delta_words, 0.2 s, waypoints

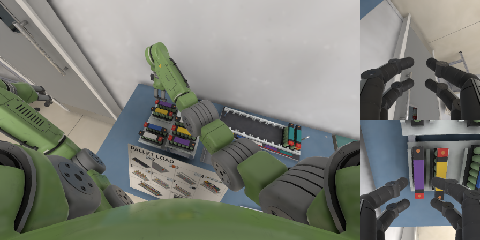R -86 632 488, 1 100 0, -31 0 -95, 33, tips 19 -24 147, 18 25 146, -18 24 147, -18 -25 146. L -517 436 302, -32 87 38, -76 0 -65, 17, tips 18 16 146, 18 -17 147, -18 -17 146, -18 16 146. Base. Head 0 62. Camera 819, 0 88 47, 100 0 0

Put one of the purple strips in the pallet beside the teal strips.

R right 1 down 36 tipaway 0 close 1t500500500i500500500m500500500r500500500 L away 1 tipaway 0 open 1t500500500i500500500m500500500r500500500 B500500500 E501500
